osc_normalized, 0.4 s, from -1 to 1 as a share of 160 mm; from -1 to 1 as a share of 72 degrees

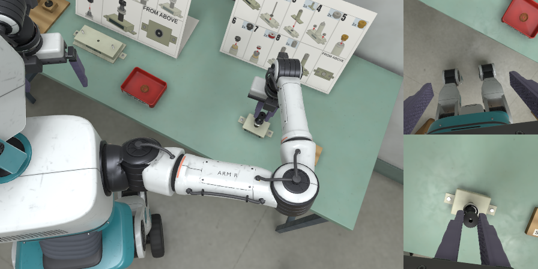R 234 -599 102, 0 -1 -100, -47 -88 1, 23. L 302 -38 285, 0 0 -100, 0 -100 0, 128. Base. Camera -147 -298 1044, 34 -10 -94, -14 -99 6

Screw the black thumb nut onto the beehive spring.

[-0.001, 0.000, -0.038, 0.000, 0.000, 0.009, 0.74, 0.000, 0.000, 0.000, 0.000, 0.000, 0.000, -1.00, 0.000, 0.000, 0.000]
